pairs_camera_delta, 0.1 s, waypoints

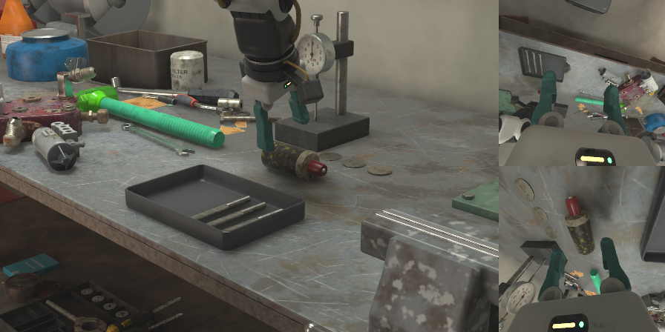R 44 -52 1047, 17 77 62, -68 54 -49, 54. L -242 -207 877, 1 94 33, -68 -24 69, 72. Camera 373, -2 -94 -33

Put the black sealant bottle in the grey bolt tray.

R: position x=+1 y=+30 z=+21 rotation rx=+3.9 ry=+1.3 rz=-3.8 | L: position x=+0 y=+0 z=+0 rotation rx=+0.0 ry=+0.0 rz=+0.0
